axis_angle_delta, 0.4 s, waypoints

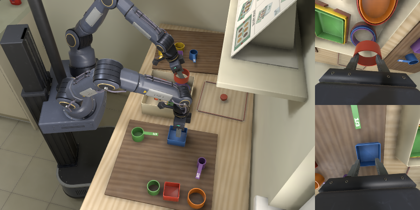R 524 -341 90, 0 0 -100, 29 96 0, 46. L 583 -18 128, 42 -1 -91, 3 100 0, 52. Base. Camera 350 -1082 1143, 6 65 -76, 100 -10 0

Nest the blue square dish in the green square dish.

right position: 0.0 0.1 0.0
left position: -0.2 -2.4 -0.1; rotation: 0.05 -0.29 -0.96 1.5; gripper: 5.4
base: 0.0 0.0 0.0
